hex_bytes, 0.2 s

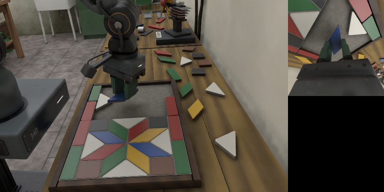R -70 311 577, -8 99 8, -81 -11 58, 30. Camera 365, -3 50 87, 100 6 0

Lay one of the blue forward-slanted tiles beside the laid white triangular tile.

88B8B78757DA7F4961BEA
